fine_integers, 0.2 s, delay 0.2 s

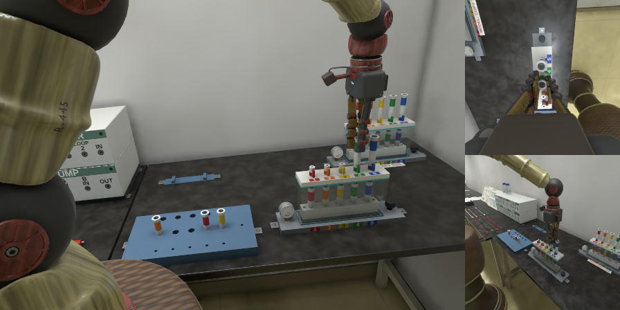R 286 -651 1026, 1 -1 -100, -96 29 -1, 14. Base. Camera -278 -142 1352, 86 -28 -43, -35 -93 -9
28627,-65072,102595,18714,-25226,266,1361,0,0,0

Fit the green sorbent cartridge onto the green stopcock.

28655,-64938,102492,18719,-25226,225,3477,-12,-15,-1
